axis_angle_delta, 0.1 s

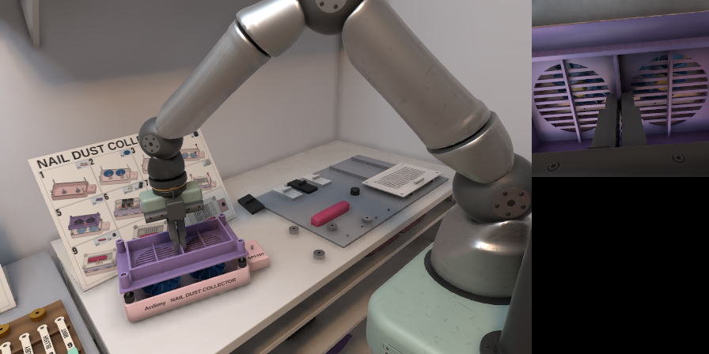R 477 339 99, 0 0 -100, -28 -96 0, 2. Base. Camera -107 587 492, 71 -59 -39, -66 -75 -5

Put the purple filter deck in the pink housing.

position: 0.0 0.0 -0.5; gripper: 0.0
base: 0.0 0.0 0.0
